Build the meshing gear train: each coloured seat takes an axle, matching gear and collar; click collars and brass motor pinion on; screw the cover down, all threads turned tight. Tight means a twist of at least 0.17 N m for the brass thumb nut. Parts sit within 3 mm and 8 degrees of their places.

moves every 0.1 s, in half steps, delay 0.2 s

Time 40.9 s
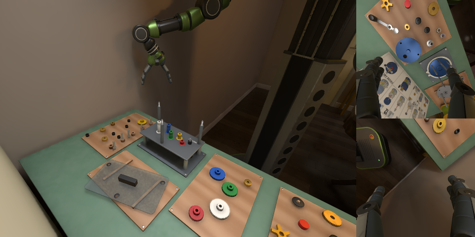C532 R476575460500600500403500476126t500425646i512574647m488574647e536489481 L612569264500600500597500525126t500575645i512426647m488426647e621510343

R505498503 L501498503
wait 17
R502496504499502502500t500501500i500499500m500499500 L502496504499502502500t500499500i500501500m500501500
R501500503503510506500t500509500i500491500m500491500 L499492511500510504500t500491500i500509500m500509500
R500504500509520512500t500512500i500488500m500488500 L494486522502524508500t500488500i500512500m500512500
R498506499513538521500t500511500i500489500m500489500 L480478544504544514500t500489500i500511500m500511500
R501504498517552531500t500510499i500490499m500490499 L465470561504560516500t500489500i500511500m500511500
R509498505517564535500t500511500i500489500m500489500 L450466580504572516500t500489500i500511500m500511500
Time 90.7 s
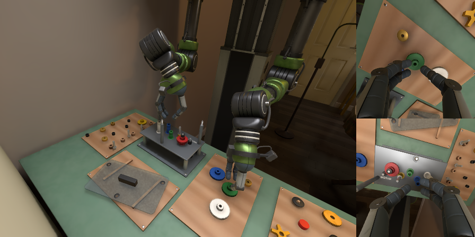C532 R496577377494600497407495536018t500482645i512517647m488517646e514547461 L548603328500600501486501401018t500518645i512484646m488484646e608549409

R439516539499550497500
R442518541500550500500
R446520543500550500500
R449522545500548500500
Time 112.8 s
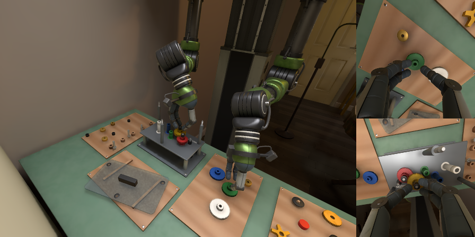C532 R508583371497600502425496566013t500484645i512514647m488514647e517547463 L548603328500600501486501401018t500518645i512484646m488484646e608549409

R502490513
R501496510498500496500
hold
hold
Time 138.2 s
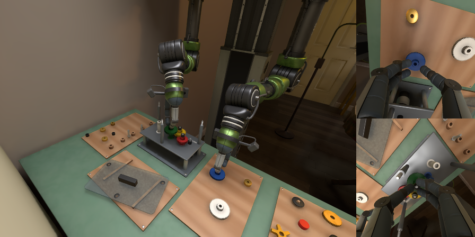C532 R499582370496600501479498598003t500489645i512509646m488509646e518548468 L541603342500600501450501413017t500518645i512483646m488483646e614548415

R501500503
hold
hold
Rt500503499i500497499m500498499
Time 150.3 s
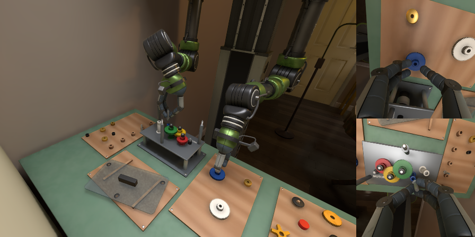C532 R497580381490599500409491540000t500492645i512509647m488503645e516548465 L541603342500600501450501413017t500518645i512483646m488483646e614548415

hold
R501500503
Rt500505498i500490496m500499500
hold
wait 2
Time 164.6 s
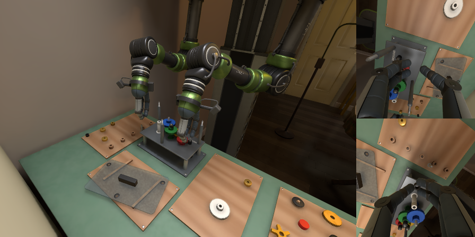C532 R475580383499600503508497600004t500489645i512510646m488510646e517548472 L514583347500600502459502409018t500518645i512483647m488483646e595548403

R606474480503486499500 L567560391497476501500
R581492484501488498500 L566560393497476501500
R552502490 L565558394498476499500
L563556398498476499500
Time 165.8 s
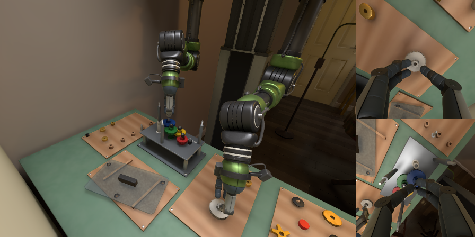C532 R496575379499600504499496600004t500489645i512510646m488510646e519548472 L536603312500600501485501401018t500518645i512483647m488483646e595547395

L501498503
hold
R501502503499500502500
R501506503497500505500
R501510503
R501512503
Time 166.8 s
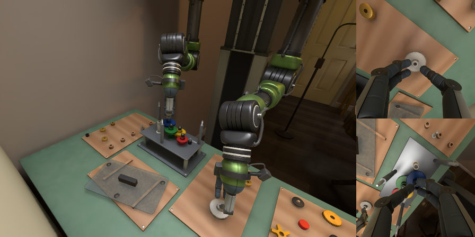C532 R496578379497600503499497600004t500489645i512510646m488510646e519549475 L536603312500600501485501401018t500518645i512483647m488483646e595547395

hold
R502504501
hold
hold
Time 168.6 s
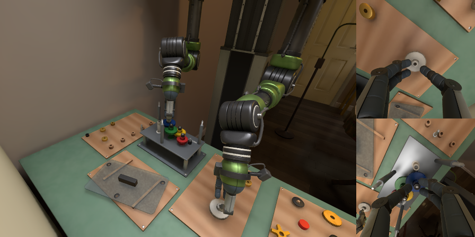C532 R496580379497600503499497600013t500484646i512515646m488514647e520549475 L536603312500600501485501401018t500518645i512483647m488483646e595547395

R502478504498500499500
R506478506498500496500
R508484507496500495500
R509492508496500495500
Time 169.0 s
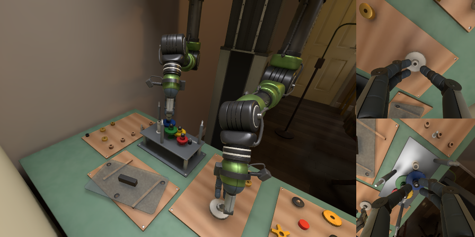C532 R496577379497600502499498600013t500484646i512515646m488514647e519549475 L536603312500600501485501401018t500518645i512483647m488483646e595547395

hold
hold
hold
hold
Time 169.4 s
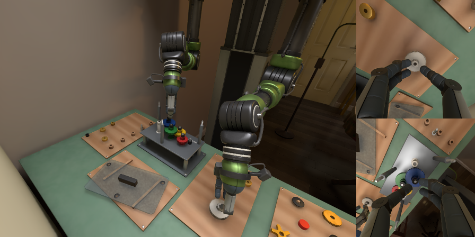C532 R498576380500600500499500600013t500484646i512515646m488514647e520549476 L536603312500600501485501401018t500518645i512483647m488483646e595547395

R501500503t500506500i500496500m500495500
R501502503
R501502503499500497500t500506500i500495500m500495500
R501504503t500506500i500495500m500495500
R501504503t500505500i500495500m500495500
R501506503500500500500i500495500m500495500
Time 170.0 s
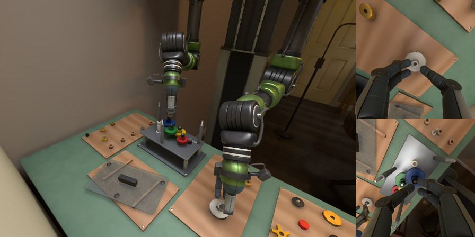C532 R498576380500600500499500600002t500490646i512510646m488510647e520549476 L536603312500600501485501401018t500518645i512483647m488483646e595547395

R501510503t500502499i500499500m500499500
R501514503t500505498i500497499m500496499
R502520504t500507497i500496498m500495498
R501526505i500495498
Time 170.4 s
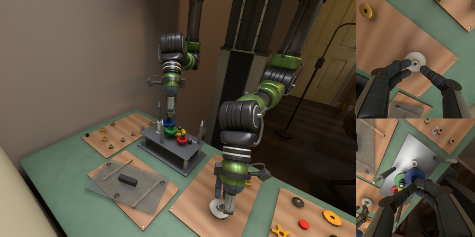C532 R498577380501600500499500600000t500494646i512506647m488506647e520549477 L536603312500600501485501401018t500518645i512483647m488483646e595547395

R500534507i500497499m500496498
R499540509
R500530507
R501516505
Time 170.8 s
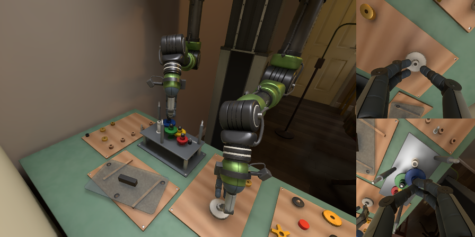C532 R498578380500600498499502600000t500497644i512506645m488505646e520548477 L536603312500600500485500401018t500518645i512483647m488483646e595546395

R500502504
R501492503
R501490503
hold
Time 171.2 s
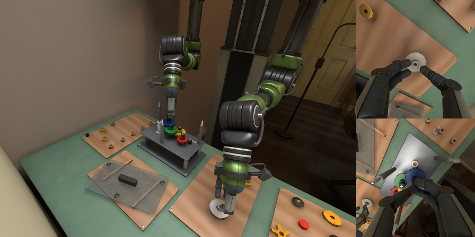C532 R498578380500600499499501600000t500497644i512506646m488505646e520549477 L536604312500600501485501401018t500518645i512483647m488483646e595547394

Rt500504498i500496499
Rt500505498m500496498
hold
Rt500504498
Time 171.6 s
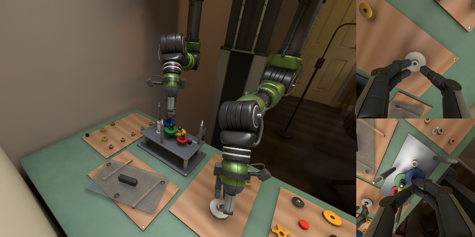C532 R498577380500600500499500600000t500497645i512505646m488505646e520549477 L536603312500600501485501401018t500518645i512483647m488483646e595547395

hold
R499492502t500502499i500498499m500497499
R499476502t500497500i500502500m500502500
R486462504500504500500t500490500i500507500m500507500
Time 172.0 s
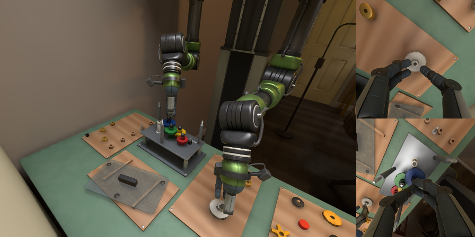C532 R498577380500600500499500600000t500497645i512505646m488505646e520549476 L536603312500600501485501401018t500518645i512483647m488483646e595547395

R462454506500508500500t500488500i500509500m500509500
R433462512500514500500t500491501
R404480523500520500500
R392504540500524500500
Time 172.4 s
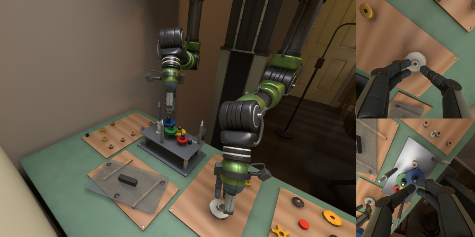C532 R494572380501600500502500600007t500487645i512512646m488511646e519549474 L536603312500600501485501401018t500518645i512483647m488483646e595547395

R393528558500524500500
R405552570499522502500
R423574574501518503500
R443592567
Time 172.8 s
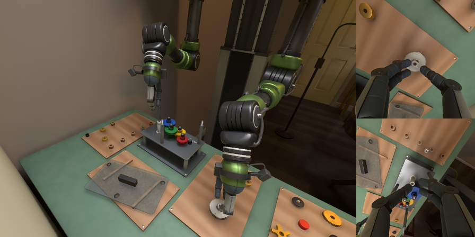C532 R480572385501600500513500599012t500485646i512514646m488514646e518549474 L536603312500600501485501401018t500518645i512483647m488483646e595547395

R464606551
R478604534
R489588519
R496562511
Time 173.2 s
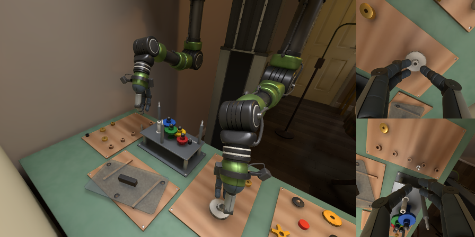C532 R469585396501600500520500598012t500485646i512514646m488514646e523549480 L536603312500600501485501401018t500518645i512483647m488483646e595547395

hold
hold
hold
hold
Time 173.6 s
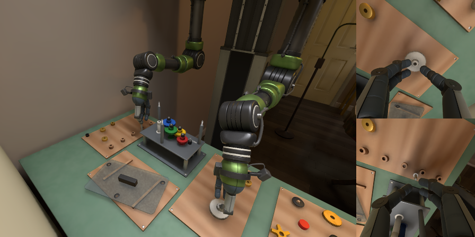C532 R467597398500600500520500598012t500485646i512514646m488514646e525548482 L536603312500600501485501401018t500518645i512483647m488483646e595547395

R502508501
R502518501
R502530501
R502538501
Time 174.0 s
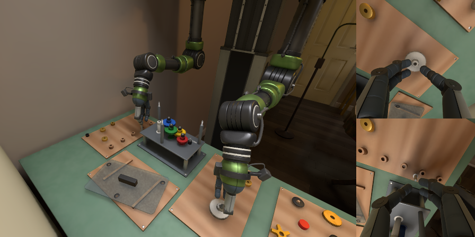C532 R467599398500600500520500598012t500485646i512514646m488514646e525548482 L536603312500600501485501401018t500518645i512483647m488483646e595547395

R502544501
R501544503
R501536503
R501524503
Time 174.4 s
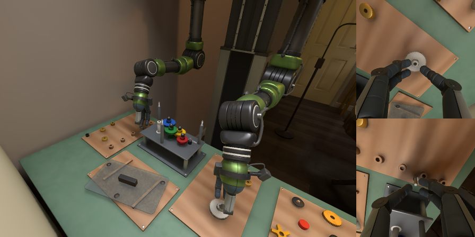C532 R467605398500600500520500598012t500485646i512514646m488514646e525548483 L536603312500600501485501401018t500518645i512483647m488483646e595547395

R502514501
hold
hold
Ri500500501
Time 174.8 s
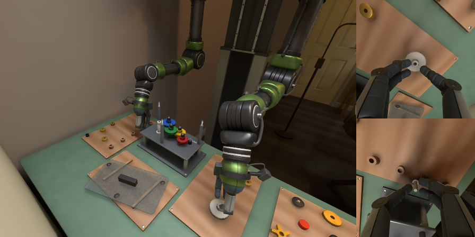C532 R467608398500600500520500598012t500485646i512514646m488514646e525548483 L536603312500600501485501401018t500518645i512483647m488483646e595547395

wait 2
Rt500505500i500496501m500496500
hold
Rt500505500i500495500m500496500
Rt500505500i500494500m500495500
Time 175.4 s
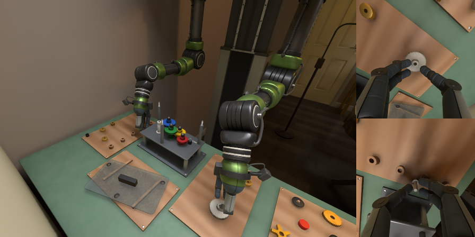C532 R467608398500600500520500598007t500488646i512514647m488512646e525548483 L536603312500600501485501401018t500518645i512483647m488483646e595547395

Rt500505500i500495500
Rt500500499i500501500m500495500
Rt500502499i500498499m500499500
Rt500506497i500496498m500498498
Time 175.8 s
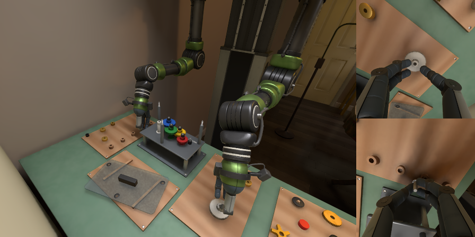C532 R467609398500600500520500598000t500491646i512510647m488507647e525548483 L536603312500600501485501401018t500518645i512483647m488483646e595547395

Rt500508497i500494498m500497498
hold
hold
hold
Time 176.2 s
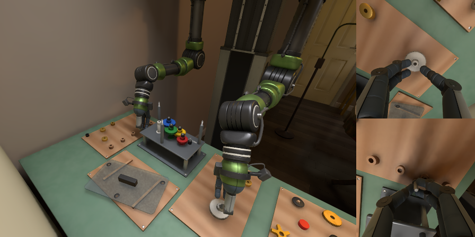C532 R467609398500600500520500598000t500493645i512509646m488504645e525548483 L536603312500600501485501401018t500518645i512483647m488483646e595547395

R502482501500498500500
R502462501
R503428495502494501500
R508402486503488502500
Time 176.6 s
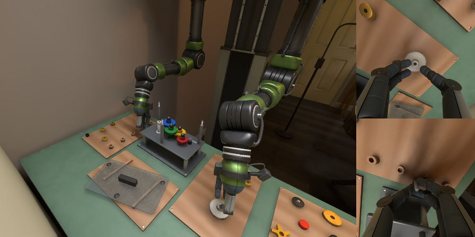C532 R467607398500600500520500598000t500493645i512510647m488504645e525548483 L536603312500600501485501401018t500518645i512483647m488483646e595547395

R516386468505482503500
R530382452507474504500t500505498i500492497
R547394437510466503500
R566410429510460503500
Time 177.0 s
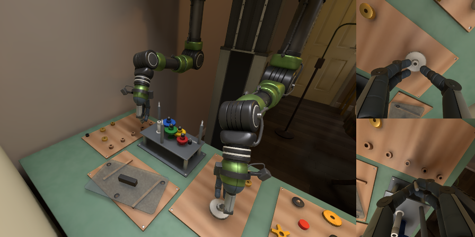C532 R469590394498600503511498599000t500493645i512510647m488504645e522549479 L536603312500600501485501401018t500518645i512483647m488483646e595547395

R584432433508458502500
R594454445505460503500
R583480464503468502500
R562502480502476501500
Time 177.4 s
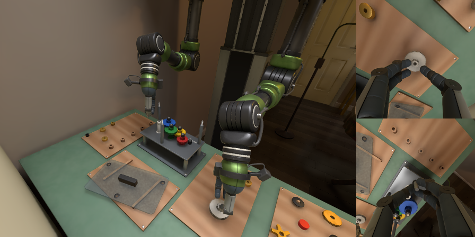C532 R479579384495600507492493599000t500493645i512510647m488504645e518548472 L536603312500600501485501401018t500518645i512483647m488483646e595547395

R534508492
R517508498
hold
hold
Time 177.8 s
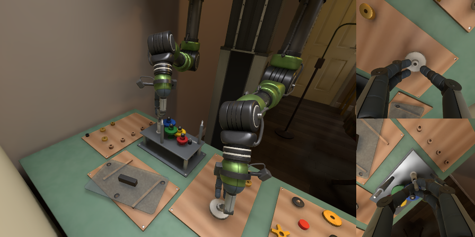C532 R489578380494600507479492597000t500493645i512510647m488504645e518548470 L536603312500600501485501401018t500518645i512483647m488483646e595547395

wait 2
R501504503 L501504503
R501510503499500502500 L501512503
R501514503 L499522502
R502514501t500504499 L500528500
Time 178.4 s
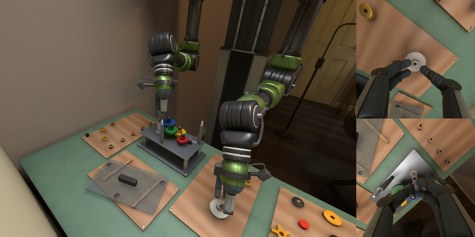C532 R489579380494600507479492597000t500493645i512510647m488504645e518548471 L536604312500600501485501401018t500518645i512483647m488483646e595547395

R502512501 L500526500
R502512501 L502522501
R501510503
R501512503
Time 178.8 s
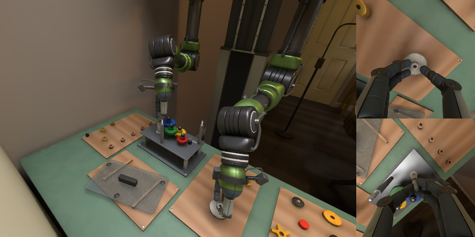C532 R489581380493600507479492597000t500493645i512510647m488504645e518548472 L536608312500600501485501401018t500518645i512483647m488483646e595546394

R501512503
R501512503
hold
R501510503
